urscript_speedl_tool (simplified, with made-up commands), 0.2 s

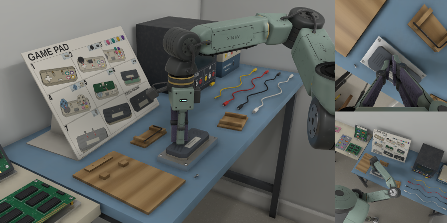R 34 435 812, 0 100 0, -12 0 99, 5. Base. Camera 487, 0 41 91, 100 0 0

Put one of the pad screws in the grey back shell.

speedl(in_tool([-0.004, 0.015, 0.001, 0.02, 0.00, 2.25]), a=5)
rq_move(255)
set_base([0.000, 0.000, 0.00])
